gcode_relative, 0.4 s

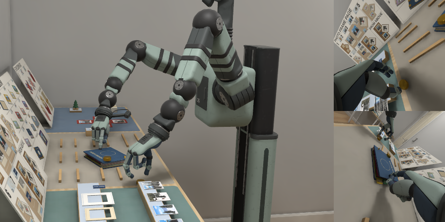R 521 76 17, 7 20 -98, 34 92 21, 0, tips 28 66 79, 24 92 103, 5 34 54, -8 31 49. L 445 440 41, 1 -1 -100, -96 -29 0, 37, tips 13 -15 105, 20 -64 106, 6 -64 105, -9 -34 55. Base. Camera 655 1667 469, -22 -96 -19, -97 22 3

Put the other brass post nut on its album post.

T1 M100 (index) -0.2 1.8 -1.1
T2 G91 G1 X-7.0 Y-6.2 Z5.0 A0.0 B0.0 C0.0 S36.9
